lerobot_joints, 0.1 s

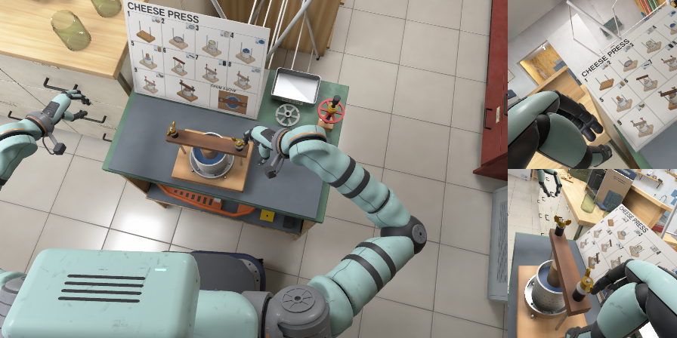R joints 47 59 -27 124 103 -85 57, 426 -130 242, -19 26 -95, 81 59 0, 32, tips 13 10 104, 12 72 105, 5 36 62. L joints 18 71 -12 110 72 -39 34, 537 331 204, 37 -28 -89, -89 17 -42, 15, tips 13 -25 104, 18 -53 105, 4 -53 105. Torso joints 258. Base. Camera 132 -151 1069, 29 2 -96, 6 -100 0
{"right_j1.pos": 46.7, "right_j2.pos": 59.4, "right_j3.pos": -26.7, "right_j4.pos": 124.2, "right_j5.pos": 102.7, "right_j6.pos": -85.2, "right_j7.pos": 57.0, "right_grip.pos": 40, "right_thumb_x.pos": 12.6, "right_thumb_y.pos": 9.6, "right_thumb_z.pos": 104.4, "right_index_x.pos": 12.2, "right_index_y.pos": 71.9, "right_index_z.pos": 105.2, "right_middle_x.pos": 5.5, "right_middle_y.pos": 36.2, "right_middle_z.pos": 62.3, "left_j1.pos": 18.0, "left_j2.pos": 71.0, "left_j3.pos": -11.9, "left_j4.pos": 109.9, "left_j5.pos": 71.7, "left_j6.pos": -38.9, "left_j7.pos": 34.0, "left_grip.pos": 19, "left_thumb_x.pos": 12.9, "left_thumb_y.pos": -25.3, "left_thumb_z.pos": 104.1, "left_index_x.pos": 17.7, "left_index_y.pos": -53.1, "left_index_z.pos": 105.1, "left_middle_x.pos": 3.6, "left_middle_y.pos": -53.2, "left_middle_z.pos": 105.3, "t1.pos": 258.0, "forward.pos": 0.0, "left.pos": 0.0, "turn_left.pos": 0.0}

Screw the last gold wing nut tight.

{"right_j1.pos": 48.8, "right_j2.pos": 59.4, "right_j3.pos": -29.0, "right_j4.pos": 128.5, "right_j5.pos": 99.5, "right_j6.pos": -87.8, "right_j7.pos": 61.5, "right_grip.pos": 36, "right_thumb_x.pos": 12.6, "right_thumb_y.pos": 9.7, "right_thumb_z.pos": 104.4, "right_index_x.pos": 12.2, "right_index_y.pos": 65.9, "right_index_z.pos": 105.2, "right_middle_x.pos": 5.5, "right_middle_y.pos": 36.4, "right_middle_z.pos": 61.7, "left_j1.pos": 18.0, "left_j2.pos": 71.1, "left_j3.pos": -11.8, "left_j4.pos": 109.9, "left_j5.pos": 71.8, "left_j6.pos": -38.9, "left_j7.pos": 34.0, "left_grip.pos": 19, "left_thumb_x.pos": 12.9, "left_thumb_y.pos": -25.2, "left_thumb_z.pos": 104.1, "left_index_x.pos": 17.7, "left_index_y.pos": -53.2, "left_index_z.pos": 105.1, "left_middle_x.pos": 3.6, "left_middle_y.pos": -53.3, "left_middle_z.pos": 105.3, "t1.pos": 257.5, "forward.pos": 0.0, "left.pos": 0.1, "turn_left.pos": 0.0}
